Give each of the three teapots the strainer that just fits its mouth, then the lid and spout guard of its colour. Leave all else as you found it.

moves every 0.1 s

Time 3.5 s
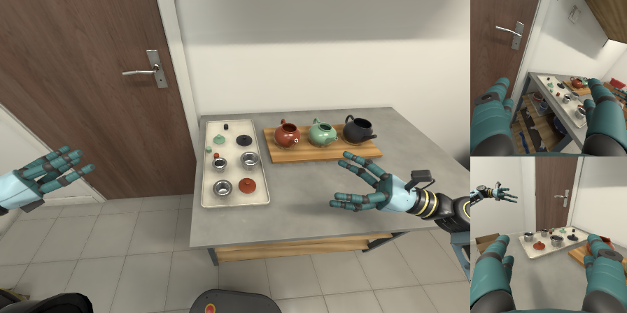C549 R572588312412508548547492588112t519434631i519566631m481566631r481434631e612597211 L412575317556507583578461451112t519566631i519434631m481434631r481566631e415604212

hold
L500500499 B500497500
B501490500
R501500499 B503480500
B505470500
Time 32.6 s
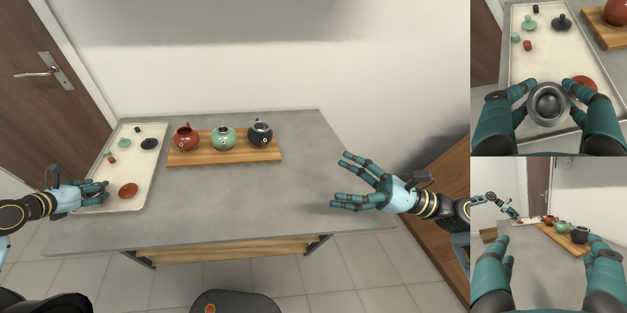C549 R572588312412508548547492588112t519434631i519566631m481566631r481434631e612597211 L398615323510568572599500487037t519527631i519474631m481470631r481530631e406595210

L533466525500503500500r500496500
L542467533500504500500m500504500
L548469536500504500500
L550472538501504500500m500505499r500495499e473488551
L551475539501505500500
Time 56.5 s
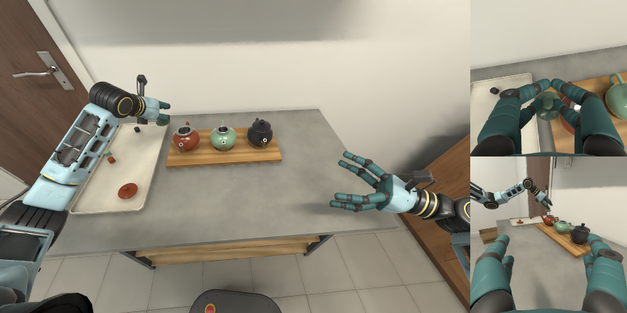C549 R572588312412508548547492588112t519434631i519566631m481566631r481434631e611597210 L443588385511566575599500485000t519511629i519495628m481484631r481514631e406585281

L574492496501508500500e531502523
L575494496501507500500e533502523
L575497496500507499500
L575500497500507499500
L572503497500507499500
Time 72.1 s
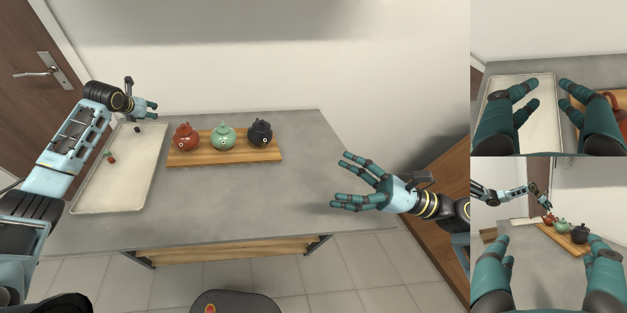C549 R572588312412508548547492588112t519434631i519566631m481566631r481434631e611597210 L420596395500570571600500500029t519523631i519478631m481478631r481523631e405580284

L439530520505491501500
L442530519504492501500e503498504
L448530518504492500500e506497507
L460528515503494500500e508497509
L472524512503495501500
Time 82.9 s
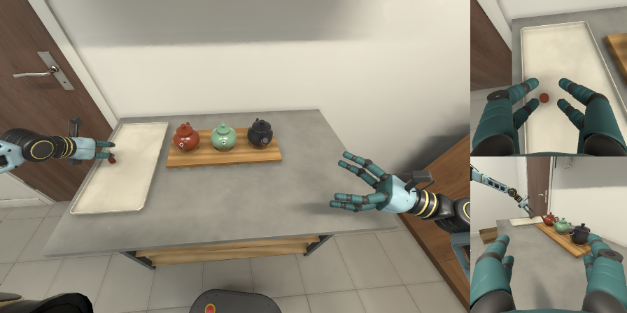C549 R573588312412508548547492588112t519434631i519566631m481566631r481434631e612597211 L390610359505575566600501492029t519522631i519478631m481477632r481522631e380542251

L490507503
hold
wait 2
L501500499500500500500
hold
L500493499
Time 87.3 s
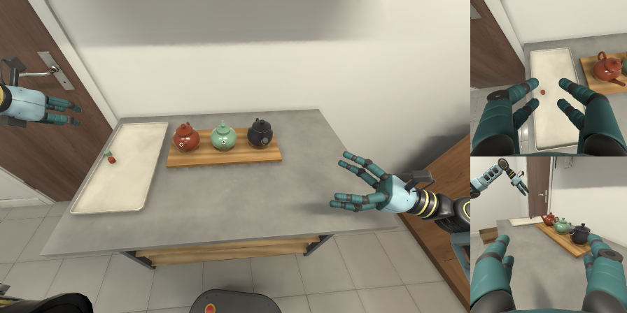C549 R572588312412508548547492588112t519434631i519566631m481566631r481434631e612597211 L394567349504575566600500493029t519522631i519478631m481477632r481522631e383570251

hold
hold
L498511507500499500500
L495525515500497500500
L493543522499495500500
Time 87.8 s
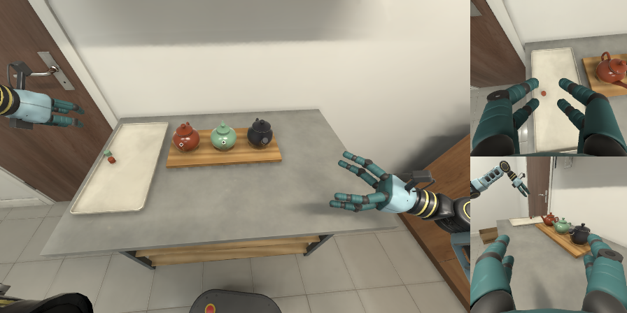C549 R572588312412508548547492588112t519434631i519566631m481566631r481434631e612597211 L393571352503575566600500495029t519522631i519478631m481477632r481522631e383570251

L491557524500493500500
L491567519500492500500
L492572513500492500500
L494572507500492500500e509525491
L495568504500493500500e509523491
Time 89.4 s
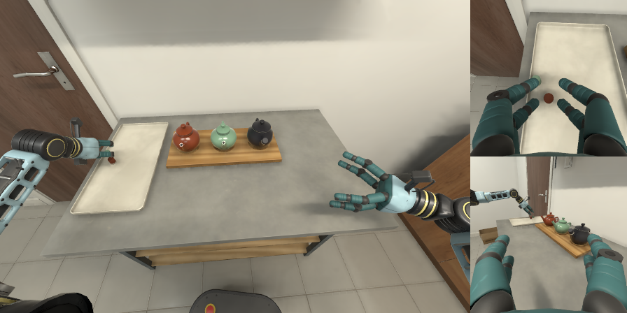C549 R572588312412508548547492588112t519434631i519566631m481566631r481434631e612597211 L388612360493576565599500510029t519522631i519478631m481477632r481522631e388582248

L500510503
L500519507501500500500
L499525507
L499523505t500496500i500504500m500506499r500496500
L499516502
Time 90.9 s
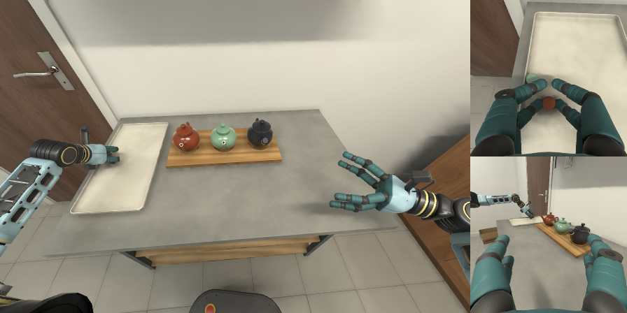C549 R572588312412508548547492588112t519434631i519566631m481566631r481434631e611597211 L388621362493575565599500510005t519512629i519490628m481484631r481517630e390586250

L506476499502505501500
L515466497504511504500
L525462496505516506500
L534465495506520508500e492489492
L539471494507522508500e493490492
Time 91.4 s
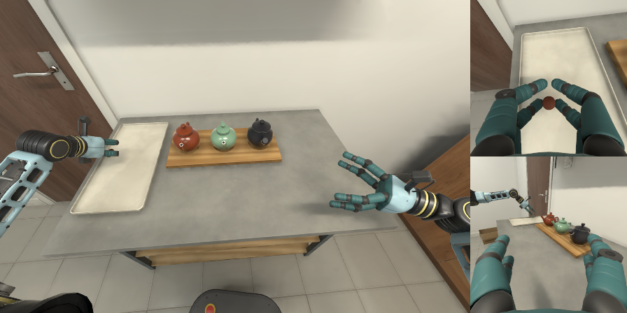C549 R572588312412508548547492588112t519434631i519566631m481566631r481434631e611597211 L396608361500571570600507493005t519512629i519491628m481484631r481517630e388582248

L542477494507523508500e495493492
L543481494507524508500
L543484494507524508500
L542486493507524508500
L541487493508523508500
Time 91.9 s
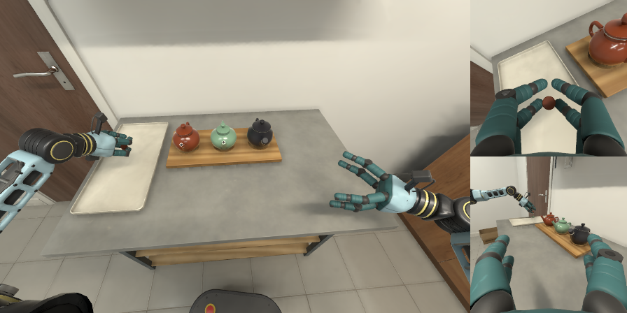C549 R572588312412508548547492588112t519434631i519566631m481566631r481434631e612597211 L411602359514566574592519466005t519512629i519491628m481484631r481517630e386580246

L541489493508523508500
L541490493508523508500
L541491493507524508500
L540491493507524508500
L540492493507523508500e496490507
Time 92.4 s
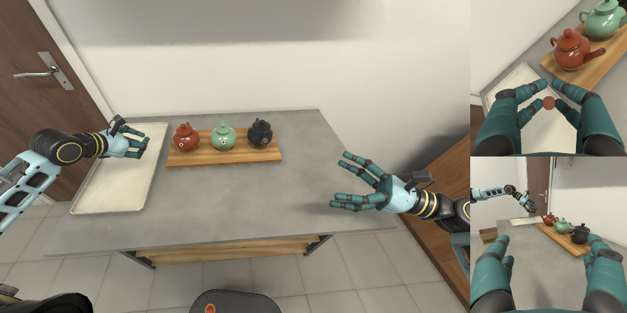C549 R572588312412508548547492588112t519434631i519566631m481566631r481434631e611597211 L430597357532560573572534440005t519512629i519491628m481484631r481517630e385579246

L540493493507523508500e495488508
L540493492507523508500
L541493492507523508500
L541494493507523508500
L543494493508524508500
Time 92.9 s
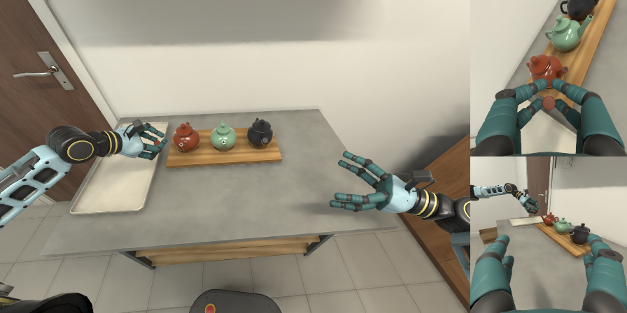C549 R572588312412508548547492588112t519434631i519566631m481566631r481434631e612597211 L446595354547558567546548426005t519512629i519491628m481484631r481517630e384574250

L543494493508524508500
L545494493507524508500
L546494494507523508500
L542497496506520507500
L534500498506517505500
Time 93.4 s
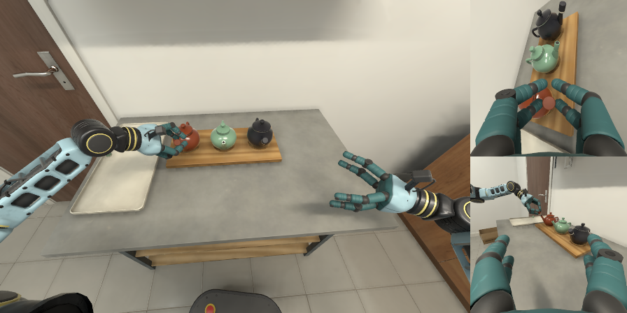C549 R572588312412508548547492588112t519434631i519566631m481566631r481434631e611597211 L464593352559558556517559421005t519512629i519491628m481484631r481517630e388577259

L523501499504512503500
L512501499502507502500
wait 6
L499499499
hold
hold
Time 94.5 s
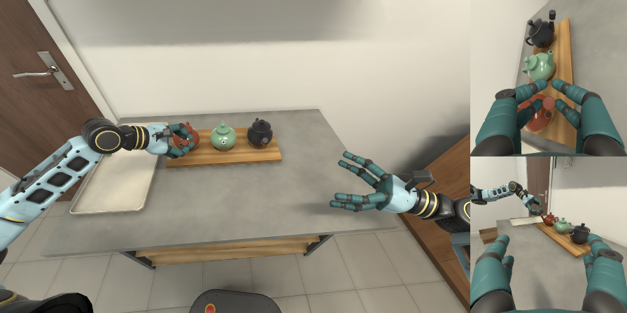C549 R572588312412508548547492588112t519434631i519566631m481566631r481434631e611597211 L468594352562558552509561421005t519512629i519491628m481484631r481517630e390580263

L499500499
hold
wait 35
L492501500
L485503501501500500500
L483505502
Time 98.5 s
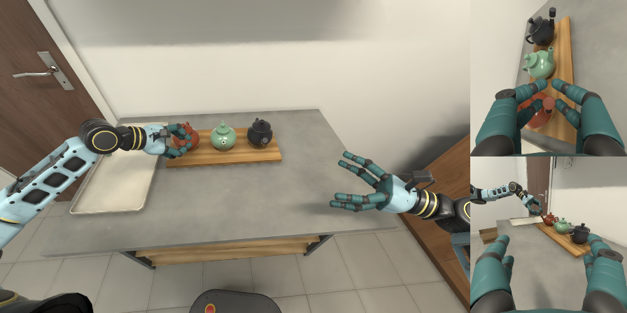C549 R572588312412508548547492588112t519434631i519566631m481566631r481434631e611597211 L465594352562558553509561422005t519512629i519491628m481484631r481517630e389579261

L486506503
L492508505
L496510507
L499511508
L499511508
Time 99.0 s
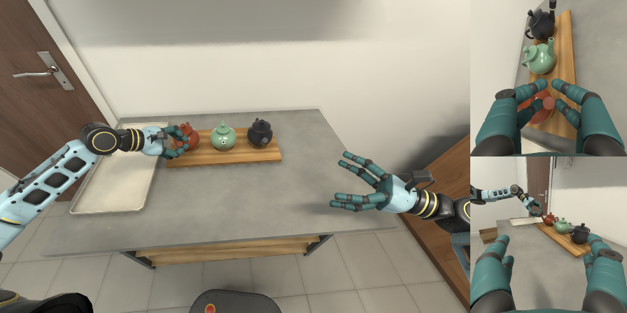C549 R572588312412508548547492588112t519434631i519566631m481566631r481434631e611597211 L462598354562558553509562422005t519512629i519491628m481484631r481517630e389580261

L499509506
L499507504
Lt500503501i500497501m500504499r500496499
L499501501t500508501i500491502m500497500r500502500
Lt500511502i500487503m500493501r500506501
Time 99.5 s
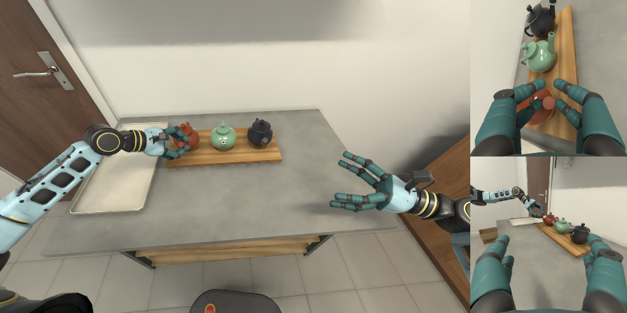C549 R572588312412508548547492588112t519434631i519566631m481566631r481434631e611597211 L462600356562558553509562422015t519517630i519486629m481483631r481518631e391582262

L500500500t500509501i500488502m500492500r500507500
hold
Lm500497500r500502500
hold
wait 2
L489496493499497499500
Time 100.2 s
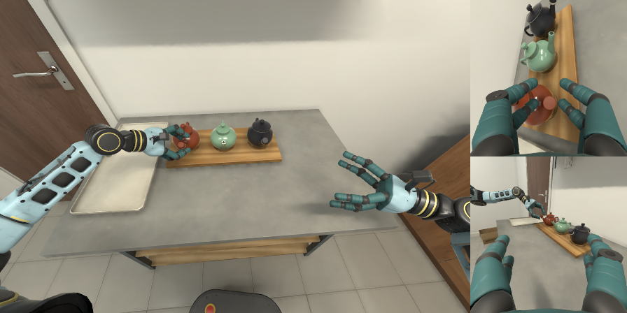C549 R572588312412508548547492588112t519434631i519566631m481566631r481434631e611597211 L462600356562558553509562422031t519524631i519476631m481476631r481523631e391582262

L477494488498494497500
L463495485496488495500
L456497486494483493500i500501500m500501500r500499500
L454499490493480492500t500496500i500506499m500506499r500494499
L454501494492479491500t500500501i500501500m500501500r500499500
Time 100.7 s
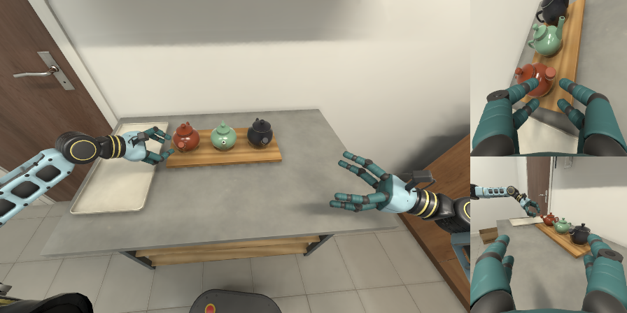C549 R572588312412508548547492588112t519434631i519566631m481566631r481434631e612597211 L447599352556557560529555422027t519522631i519479631m481478631r481521631e384572252

L455502497493478491500t500499500
L455503499493477491500t500501500
L454503501493477491500
L454503502492477491500
L455504504492477491500r500501500
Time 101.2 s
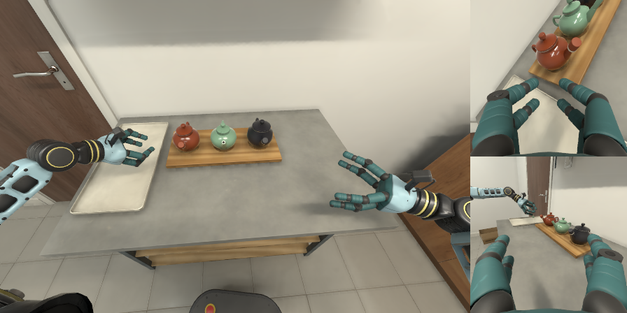C549 R572588312412508548547492588112t519434631i519566631m481566631r481434631e612597211 L429600353544557569558541430029t519523631i519478631m481477631r481522631e383574242

L456504505492477491500
L456504506492476491500
L456504507492477491500
L456505508492477491500
L456504510493477491500
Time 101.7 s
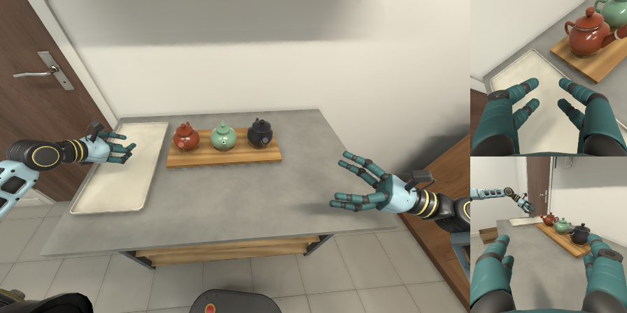C549 R572588312412508548547492588112t519434631i519566631m481566631r481434631e612597211 L411602356529561574581525448029t519523631i519478631m481477631r481523631e384577240

L456505511493477491500e498494506
L456505512493477491500
L455506513493477491500
L454507515492477491500
L454508518492477491500
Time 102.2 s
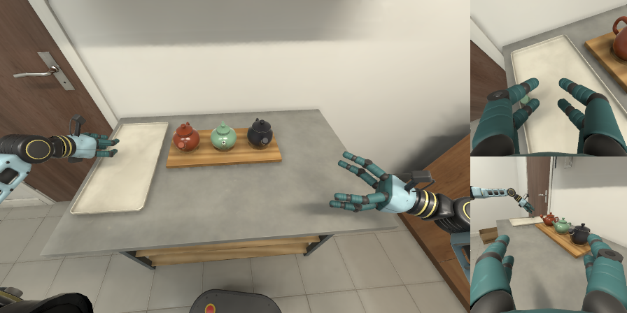C549 R572588312412508548547492588112t519434631i519566631m481566631r481434631e612597211 L393605362514566574596509474029t519523631i519478631m481477631r481523631e383574244

L454510520493478492500
L461511518494481493500
L469512515496485495500e501493521
L481508510497490497500e502498515
Le501498509
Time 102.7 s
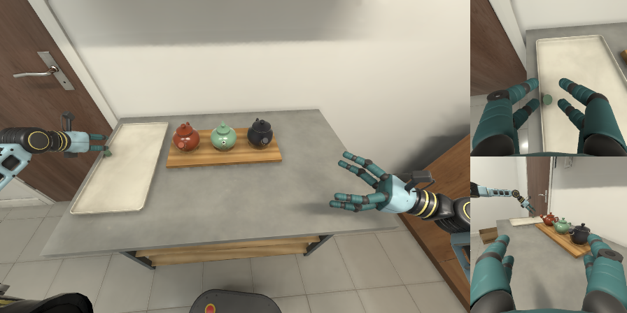C549 R573588312412508548547492588112t519434631i519566631m481566631r481434631e612597211 L380610368504571571600500495029t519523631i519478631m481477631r481523631e383570252

hold
hold
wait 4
L501499499
L502499499
hold
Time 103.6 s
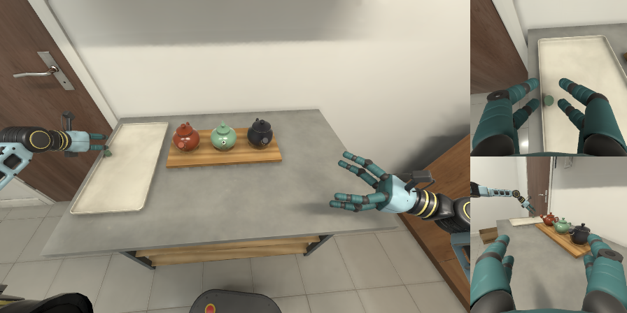C549 R572588312412508548547492588112t519434631i519566631m481566631r481434631e612597211 L380610369503571571600500496029t519523631i519478631m481477631r481523631e383569253

hold
hold
hold
Le503509500
Le508523501
Le515536503
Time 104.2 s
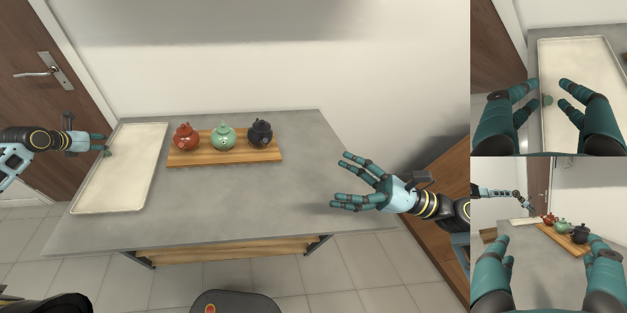C549 R572588312412508548547492588112t519434631i519566631m481566631r481434631e612597211 L380610369503571571600500496029t519523631i519478631m481477631r481523631e384571253

Le521544506
Le526546509
Le530544512
Le525533511
hold
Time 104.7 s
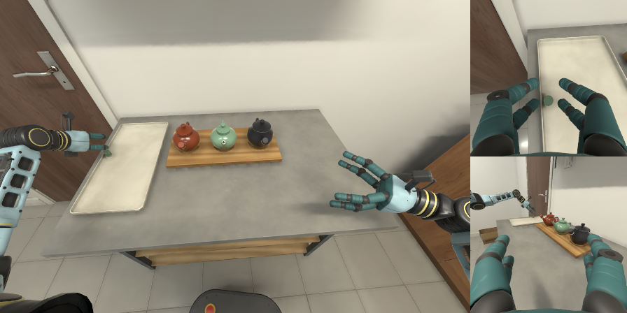C549 R572588312412508548547492588112t519434631i519566631m481566631r481434631e612597211 L380610369503571571600500496029t519523631i519478631m481477631r481523631e393588257

hold
hold
hold
hold
L501509502
L501519506
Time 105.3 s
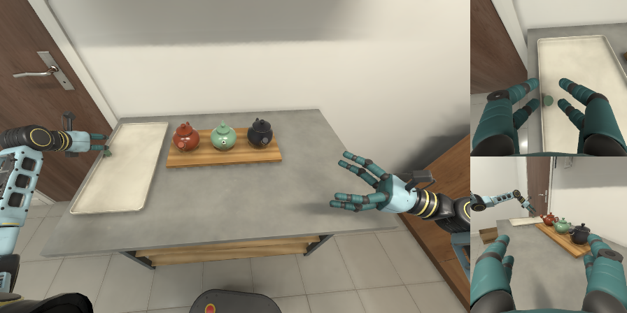C549 R572588312412508548547492588112t519434631i519566631m481566631r481434631e612597211 L380611369503571570600500496029t519523631i519478631m481477631r481523631e395590258

L501524507500501501500
L500522505t500495500i500504500m500505500r500495500
L500516502
L500510500501500500500t500495500i500505500m500505500
Lt500495500i500504500m500505500r500495500
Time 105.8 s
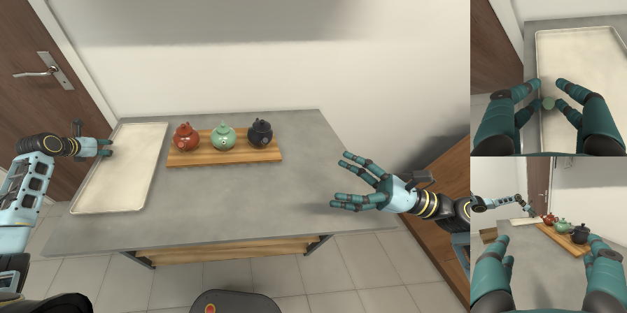C549 R572588312412508548547492588112t519434631i519566631m481566631r481434631e612597211 L380619371503571571600500495019t519517631i519482631m481482631r481518631e397592259

Lt500495500i500504500m500505500r500495500
Li500504500m500501500r500501500
Lt500498499i500504499m500505498r500496498
Lt500497498i500506498m500508497r500492497
Lm500508497
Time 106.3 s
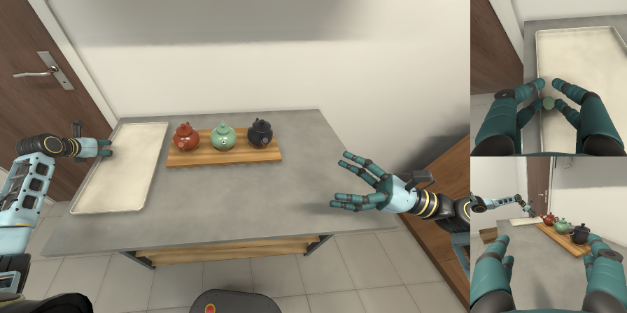C549 R572588312412508548547492588112t519434631i519566631m481566631r481434631e612597211 L380619371503570571600500495007t519512630i519488630m481484631r481517631e397592259

hold
L502498499
L507488499500502500500
L515477498501504501500
L530466496503508503500
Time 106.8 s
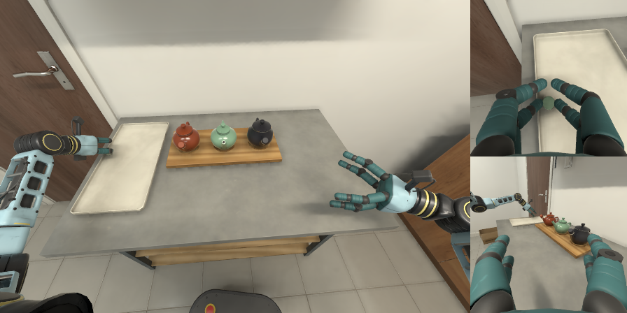C549 R573588312412508548547492588112t519434631i519566631m481566631r481434631e612597211 L382616371504570571600501494005t519511629i519490629m481484631r481517631e397592258

L544461493505513505500
L555462491506517506500
L561464490507519507500
L565468490508521507500
L567471490508522507500
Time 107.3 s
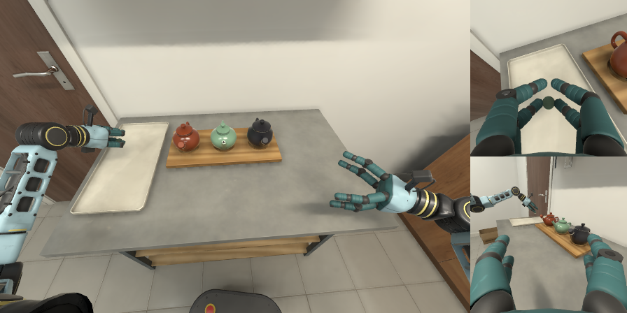C549 R572588312412508548547492588112t519434631i519566631m481566631r481434631e612597211 L405601368515565575595512471004t519511629i519490629m481484631r481517631e396592255

L568475489509523507500
L569477489509523508500
L569480489509523508500
L568482489509523508500
L567484489509524508500
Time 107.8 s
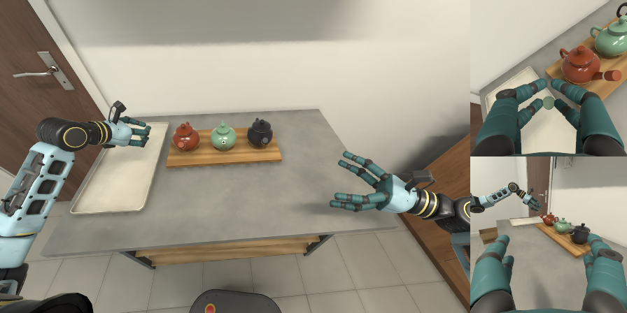C549 R572588312412508548547492588112t519434631i519566631m481566631r481434631e611597211 L432592364530559575580526447004t519511629i519490629m481484631r481517631e396593255

L567486489509524508500
L567488489509524508500
L568490489509523508500
L568491489509523508500
L569493488509523508500
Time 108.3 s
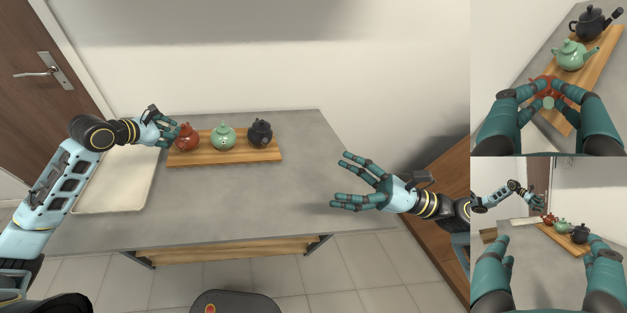C549 R572588312412508548547492588112t519434631i519566631m481566631r481434631e611597211 L458588360546554570557542429004t519511629i519490629m481484631r481517631e399593261

L570494488509524508500
L571497488508524508500
L572500489508523508500
L572502489508522507500
L569505490508520507500
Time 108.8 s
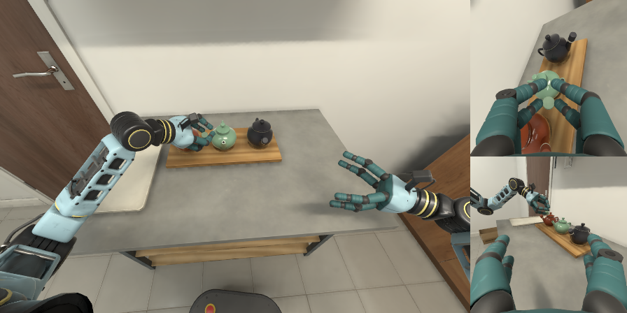C549 R572588312412508548547492588112t519434631i519566631m481566631r481434631e611597211 L486588355560553559529555421004t519511629i519490629m481484631r481517631e407595272

L563508491507518506500
L550511494506515505500
L536512497504511504500
L521510498503507502500
hold
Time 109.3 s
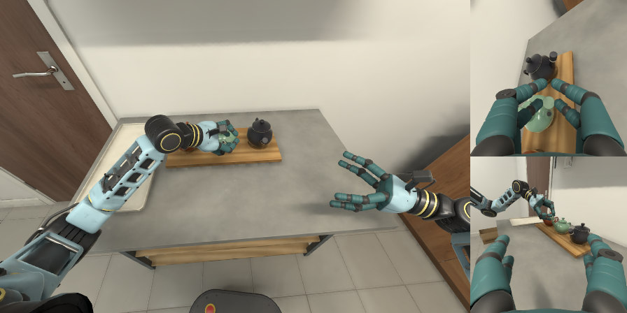C549 R572588312412508548547493588112t519434631i519566631m481566631r481434631e611597210 L503592353566554552512561422004t519511629i519490629m481484631r481517631e416597278

L503502499501502500500
hold
hold
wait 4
L498500499
hold
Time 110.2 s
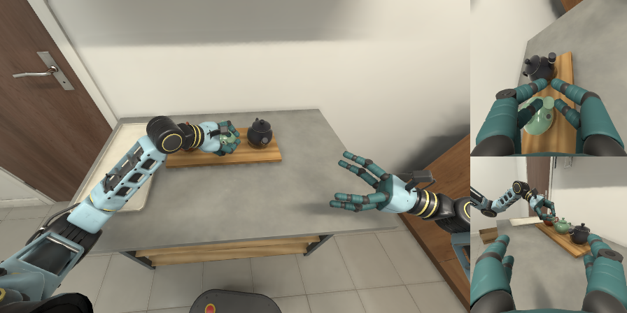C549 R572588312412508548547492588112t519434631i519566631m481566631r481434631e611597211 L504592353567553552511562422004t519511629i519490629m481484631r481517631e416597278

hold
hold
hold
L491501500
L484503500
L482505501
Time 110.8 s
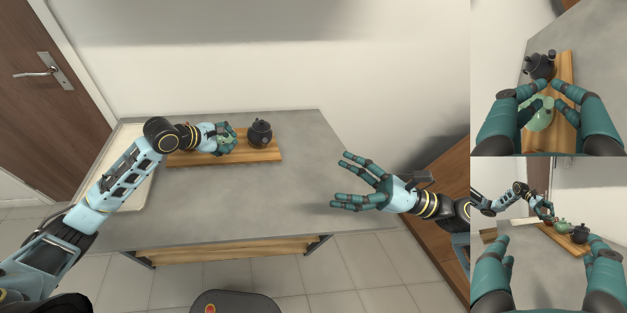C549 R572588312412508548547493588112t519434631i519566631m481566631r481434631e611597210 L502593353567553552511561422004t519511629i519490629m481484631r481517631e415597277

L485505502
L491507504
L495510506
L498511508
L499511508
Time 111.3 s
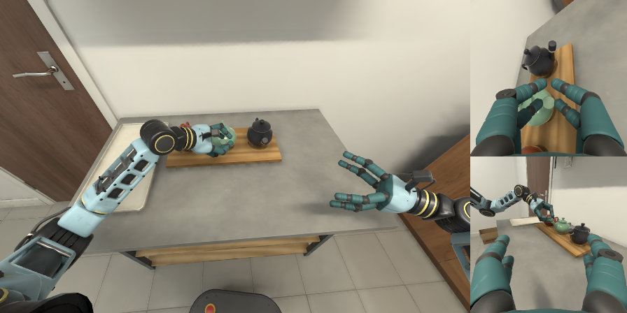C549 R572588312412508548547492588112t519434631i519566631m481566631r481434631e611597211 L498597356567553552511561422004t519511629i519490629m481484631r481517631e413597276

L499509507
L499506504
L499504502t500503500i500497500m500504498r500496498
Lt500509502i500491502m500498500r500502500
L499500500t500512502i500487502m500493500r500506500
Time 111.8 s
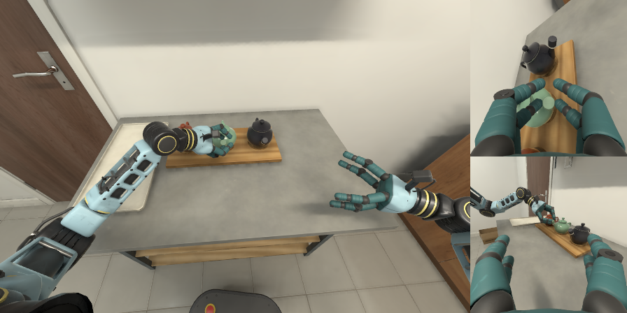C549 R572588312412508548547492588112t519434631i519566631m481566631r481434631e611597211 L498599358567553552511561422015t519516630i519486630m481482631r481518631e414597276

Li500489502m500493501r500507501
Lm500494500
Lm500497500r500503500
Lm500499500r500501500
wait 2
L497490495498497499500
